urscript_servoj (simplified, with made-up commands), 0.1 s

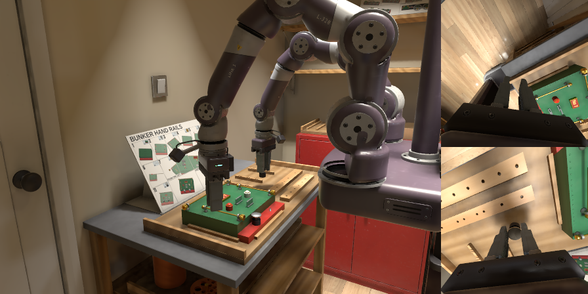R joints 6 30 35 86 -1 28 4, 459 -233 106, 1 -1 -100, 17 99 -1, 29. L joints 16 -3 49 103 0 30 -146, 346 272 180, 0 0 -100, 76 -64 0, 22. Torso joints 775. Base. Camera -60 855 494, 53 -81 -24, -84 -55 -3
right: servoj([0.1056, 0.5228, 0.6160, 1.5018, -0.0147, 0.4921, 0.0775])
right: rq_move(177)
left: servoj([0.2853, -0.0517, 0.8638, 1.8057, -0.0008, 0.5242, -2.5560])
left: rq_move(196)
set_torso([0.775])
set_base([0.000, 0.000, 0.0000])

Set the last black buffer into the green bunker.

right: servoj([-0.0090, 0.4098, 0.6574, 1.6234, -0.0003, 0.4493, 0.1094])
right: rq_move(255)
left: servoj([0.2863, -0.0521, 0.8641, 1.8062, 0.0013, 0.5232, -2.5586])
set_base([0.000, 0.000, -0.0001])
